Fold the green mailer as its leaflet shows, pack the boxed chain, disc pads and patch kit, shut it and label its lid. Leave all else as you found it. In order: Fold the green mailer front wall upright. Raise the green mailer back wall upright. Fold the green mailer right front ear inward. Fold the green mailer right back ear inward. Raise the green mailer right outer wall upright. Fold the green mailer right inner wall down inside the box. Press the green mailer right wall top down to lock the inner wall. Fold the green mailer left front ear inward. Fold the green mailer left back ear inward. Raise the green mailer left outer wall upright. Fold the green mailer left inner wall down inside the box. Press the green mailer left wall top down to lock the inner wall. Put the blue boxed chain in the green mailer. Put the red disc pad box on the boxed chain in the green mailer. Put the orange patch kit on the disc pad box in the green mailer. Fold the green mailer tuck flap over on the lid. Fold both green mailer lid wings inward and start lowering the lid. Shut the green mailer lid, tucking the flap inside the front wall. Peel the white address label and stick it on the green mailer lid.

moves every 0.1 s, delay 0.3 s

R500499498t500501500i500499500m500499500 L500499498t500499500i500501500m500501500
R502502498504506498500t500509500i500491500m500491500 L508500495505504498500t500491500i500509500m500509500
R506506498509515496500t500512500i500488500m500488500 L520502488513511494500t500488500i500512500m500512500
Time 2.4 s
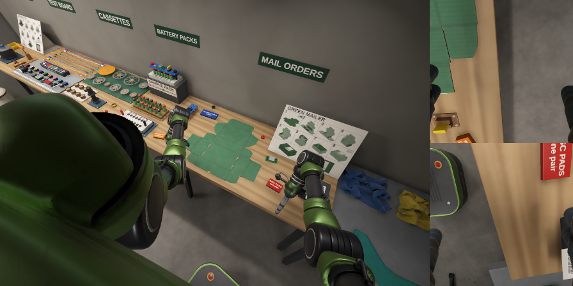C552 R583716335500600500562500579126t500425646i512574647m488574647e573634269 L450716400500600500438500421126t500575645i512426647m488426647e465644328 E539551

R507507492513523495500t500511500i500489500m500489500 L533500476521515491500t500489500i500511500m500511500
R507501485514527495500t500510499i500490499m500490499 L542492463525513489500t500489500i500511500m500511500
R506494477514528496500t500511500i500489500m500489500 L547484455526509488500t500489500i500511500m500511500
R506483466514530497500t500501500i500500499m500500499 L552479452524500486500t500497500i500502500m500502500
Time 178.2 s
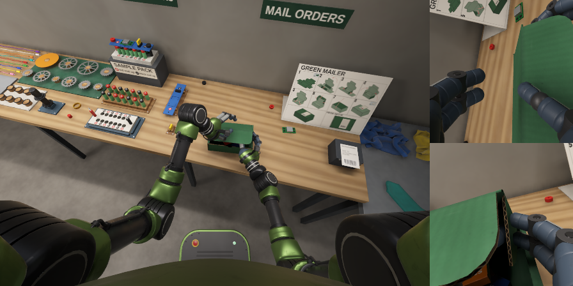C560 R542695366509508599597520490000t500501642i512517646m488518646e559659230 L520674365568550554490579439035t500527645i512474647m488474647e457656267 E500560

Ri500494499 L499500499
Rt500503499i500497500m500496499 L497502498
R500499497501500500500t500499500i500501500m500501500 L495504497
R501499487501501500500t500498500i500502500m500502500 L494505497
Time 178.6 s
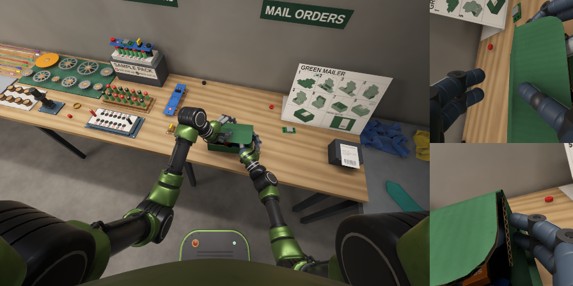C560 R542695367509507599597520490000t500501642i512517646m488518646e559659230 L520675365568550554491579439035t500527645i512474647m488474647e457657266 E500560

R504498476t500497500i500503500m500502500 L494505497
R506498472499499500500t500496500i500504500m500503500
R509499478497495499500t500484502i500509500m500508500
R513502488491488498500t500472502i500514500m500514500 Lt500503501
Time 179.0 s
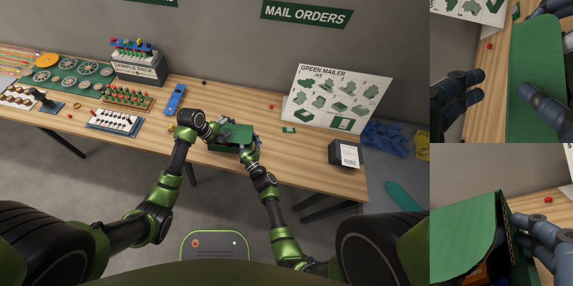C560 R542695365509507599597520490002t500499642i512518646m488520646e560659229 L518676364568550554491579439035t500526645i512474647m488474647e456657265 E500560

R517506496485482497500t500473502i500511500m500510500
R522510499479477496500t500485501i500504500m500504500
R525512499476475495500t500496501i500498500m500497500 Lt500503501
R522514498479479496500
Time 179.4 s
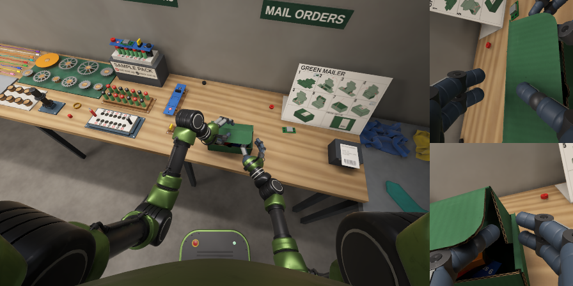C560 R545694358503511599598519495026t500484644i512526647m488528647e558658222 L518677364568550554491579439034t500525645i512474647m488474647e456657265 E500560

R515516499486486497500i500498500
R507517500
R501517501
R499512500 Lt500502500
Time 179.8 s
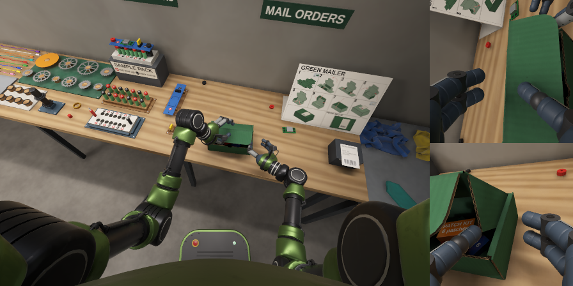C560 R553699357477535591597516518043t500470645i512529647m488530647e555659231 L517677364568550554491579439035t500527646i512474647m488474647e456657264 E500560

R498506500500501500500
R499503499 L499500499
hold
hold
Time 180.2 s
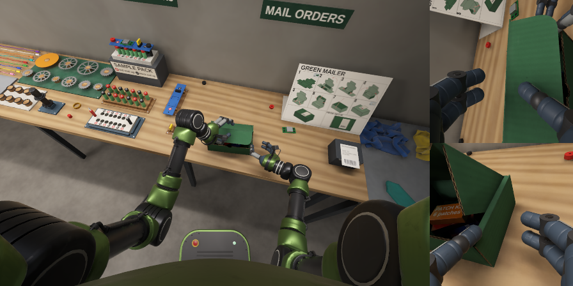C560 R554705358472540587596516523042t500470646i512529647m488529647e556660236 L517677364568550554491579439036t500527646i512474647m488474647e456657264 E500560

Rt500499500
Lt500501500
Lt500500499
Lt500499500
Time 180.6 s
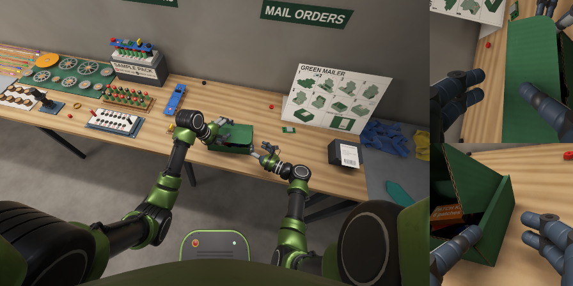C560 R554705358473540587596516523042t500470646i512529647m488529647e556660237 L517677364568550554491579439036t500528646i512474647m488474647e456657265 E500560

L499507497
L498517494t500500501
L498525496
L499528500t500503501
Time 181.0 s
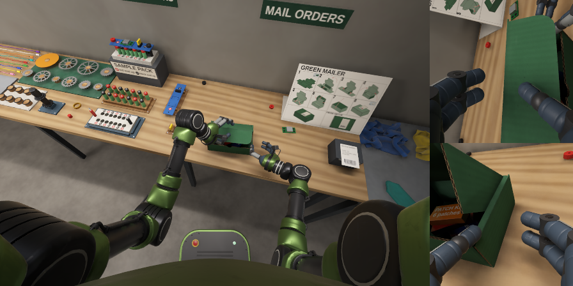C560 R554705358473540587596517523042t500470645i512529647m488529647e556660237 L517677364568550554491579439036t500527645i512474647m488474647e456657265 E500560

L500530504500501501500
L500531505
L500528502499500500500t500503500
L499523497498498498500
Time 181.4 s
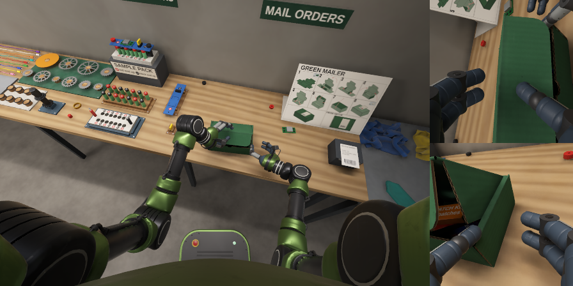C560 R554705358473540587596516522042t500470645i512529647m488529647e556660237 L517685363568550554491579439034t500525645i512474647m488474647e455658263 E500560

R503495495500500500500 L497518495492494494500i500503499
R508484489500500501500 L496514497486490490500t500497500m500506499
R516478486501500499500t500501500 L495511500481487488500t500486496i500516496m500517496
R522480484501500494500t500501500 L495504503482487487500t500471489i500518495m500524494
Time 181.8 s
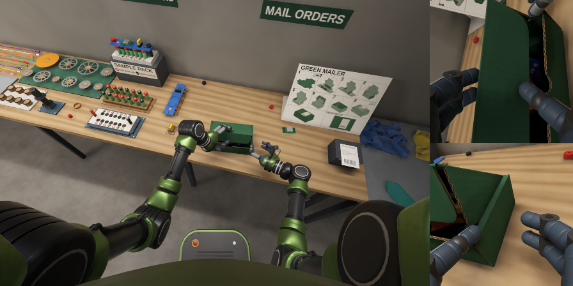C560 R554705358473541587596516522042t500470645i512529647m488529647e556660237 L517693364568549554491579439043t500528646i512468647m488467647e455658263 E500560

R534488482502500486500 L494503500483488487500t500469486i500522493m500527492
R548496479502500477500 L495503496484488487500t500483493i500512496m500521494
R559501477502499471500 L495504494484488488500t500494500i500505500m500518496
R565503476501497467500 L495505493483488488500t500502503i500498501m500514497
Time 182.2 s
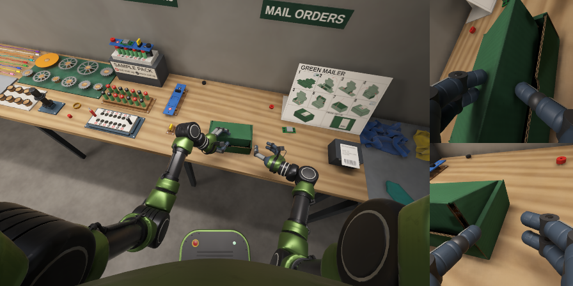C560 R559699354473541587596515523042t500470646i512529647m488529647e554660233 L516697364568550554510566425027t500519643i512480644m488471646e454658263 E500560

R567502476501495466500 L495506492483489488500t500505504i500494503m500512498
R567501476501494466500 L495507492483489488500t500505502i500492503m500511498
R567501476501494467500 L496511492486490489500t500503501i500493502m500509498
R566500475501495467500 L497513493490492492500i500494501m500504499
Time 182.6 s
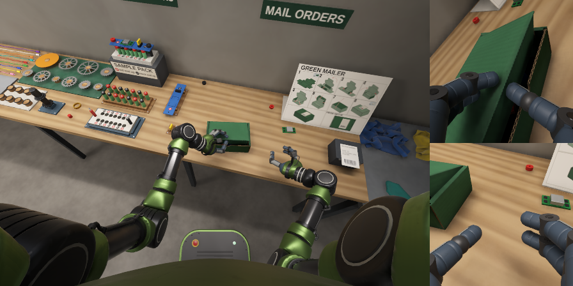C560 R579699346486545588596483524042t500470646i512529647m488529647e551659234 L514698363568550554530549418018t500514642i512488643m488470648e453658263 E500560

R566499474501496466500 L498511494t500508501i500493501m500499500
R565498473502498465500 L499506496497498498500m500498500
R566499474502499465500
R566502475501499465500 Lm500499500
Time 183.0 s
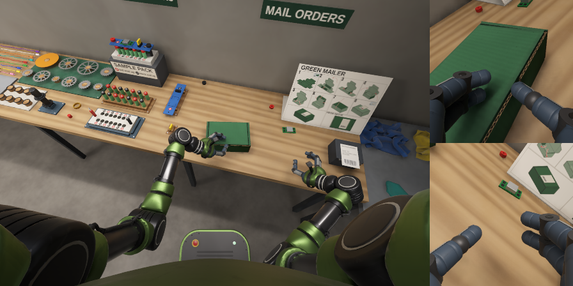C560 R603699338498546589579446530042t500470646i512529647m488529647e553660238 L513702360568550554545530416024t500520645i512480645m488476646e452658260 E500560

R568506479499497465500
R569510482497495466500
R562511486496494471500
R549511490496494478500 Lm500500501
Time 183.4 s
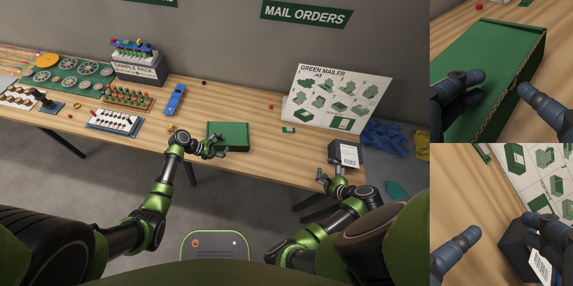C560 R628699329514541590549418530042t500470646i512529647m488529647e554660241 L513703360568550554547527416035t500526645i512475646m488474646e451658261 E500560

R530507494497496486500
R514503497498498493500
hold
hold
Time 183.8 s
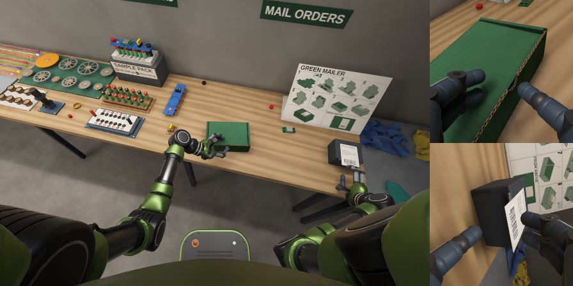C560 R650703324521537590515407535042t500470646i512529647m488529647e562660245 L513703360568550554547527416035t500526645i512475646m488474646e451658261 E500560

hold
hold
R502499512t500502500i500498500m500498500
R504500523t500505500i500495500m500495500
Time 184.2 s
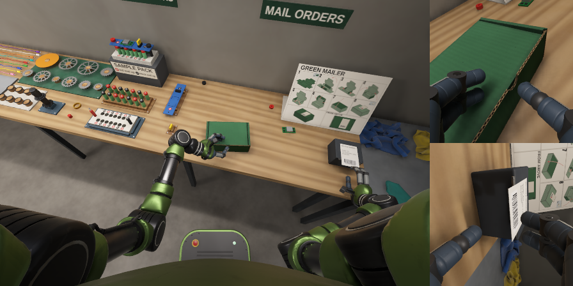C560 R654704323522537590509407536042t500470646i512529647m488529647e564660246 L513703360568550554547527416035t500526645i512475646m488474647e451658261 E500560

R506499530t500505500i500495500m500495500
R506499528t500505500i500495500m500495500
R504499519t500505500i500495500m500495500
Rt500505500i500495500m500495500
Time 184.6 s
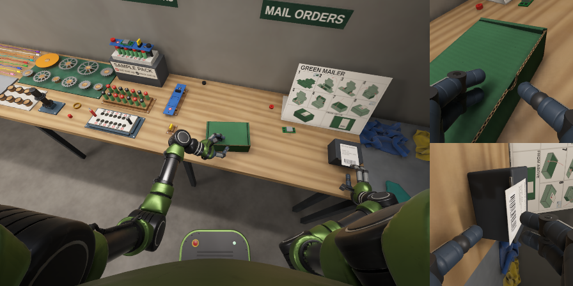C560 R655704327522537590509407536038t500472646i512527647m488527647e566660247 L513703360568550554547527416035t500526645i512475646m488474647e451658261 E500560

Rt500505500i500495500m500495500
Rt500505500i500495500m500495500
Rt500505500i500495500m500495500
Rt500505500i500495500m500495500
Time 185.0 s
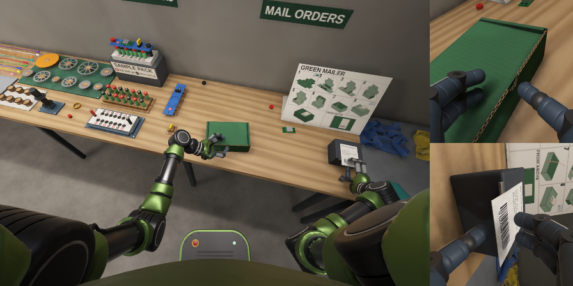C560 R656705335522538590509407536026t500478646i512521647m488521647e570659250 L513703360568550554547527416035t500526645i512475646m488475647e451658260 E500560

Rt500505500i500495500m500495500
Rt500505500i500495500m500495500
Rt500505500i500495500m500495500
Rt500505500i500495500m500495500
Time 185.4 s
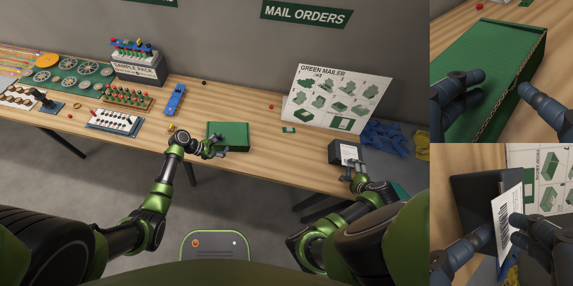C560 R656705335522537590509407536014t500484646i512515647m488516647e570659250 L513703360568550554547527416035t500526645i512475646m488474647e451658261 E500560

Rt500505500i500495500m500495500
Rt500505500i500495500m500495500
Rt500502499i500498499m500498499
Rt500506496i500495497m500495497
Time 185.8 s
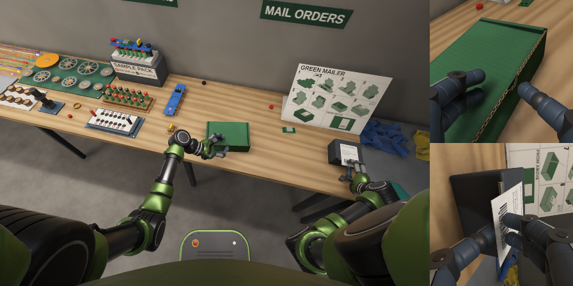C560 R656704335522537590509407536002t500490646i512510647m488510647e570659250 L513703360568550554547527416035t500526645i512475646m488474647e451658261 E500560

Rt500510495i500492496m500493496
R499498499t500510495m500492496 L499500499t500496500i500503500m500504500
R499491497 L499487497t500495500i500504500m500505500
R498483495 L499473495500501500500t500495500m500505500
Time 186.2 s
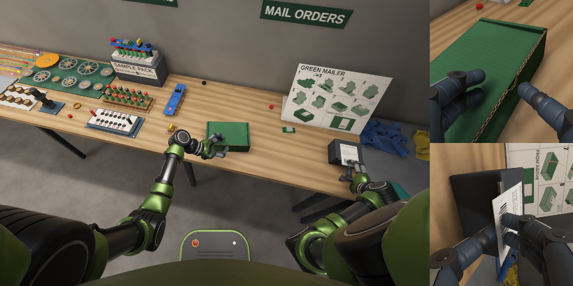C560 R656704335522537590509407536000t500492646i512508647m488508647e570659250 L513703360568550554547527416035t500526645i512475646m488474647e451658261 E500560

R497475491i500492496 L499465494501501499500t500495500i500504500m500506500
R496468486i500492496m500492497 L499469495500500500500t500495500i500504500m500505500
R496459481 L497481504494494502500t500495500i500504500m500505500
R495453479 L494492517486486505500t500495500i500504500m500506500
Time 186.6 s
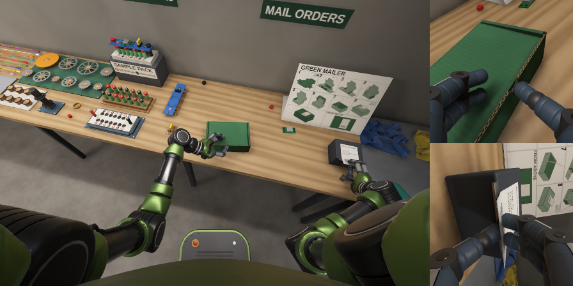C560 R656702334522537590509407536000t500494644i512508647m488508646e570659249 L513699359568550554547527416027t500522645i512478646m488478647e451658259 E500560

R491459485501499499500i500492497 L490497534475475510500t500495500i500504500m500505500
R484470494502498498500 L486496547466465514500t500495500i500504500m500506500
R470484507504495497500 L484494555460460517500t500495500i500504500m500506500
R456491517506492496500 L483493555459459517500t500495500i500504500m500506500
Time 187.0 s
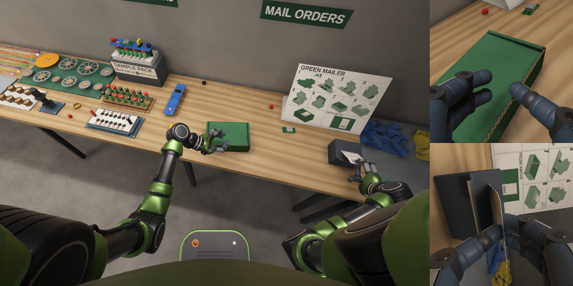C560 R655689329522538590509407536000t500495644i512507646m488508646e567660248 L512692361563556554552523417016t500516645i512482646m488484647e452658260 E500560

R442494524507490495500 L486493546466465515500t500495500i500504500m500506500
R433493526507490496500 L489494533475473511500t500495500i500504500m500505499
R429493526506491498500 L493496517486484507500i500504500
R430494525505493500500 L496497506494493503500i500504500m500502500
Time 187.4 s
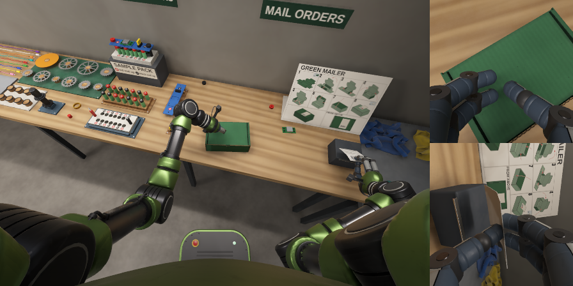C560 R646681329519534592504406533000t500495644i512507646m488507646e561660244 L506691379527587541582502443004t500510645i512487646m488491647e457651282 E500560

R431497526503496501500 Li500504500
R432500527502498502500 Li500504500
R432502528500500503500t500506497 Lt500495498i500502499m500504498
R432503528500501503500 L500500499t500486493i500508496m500511495
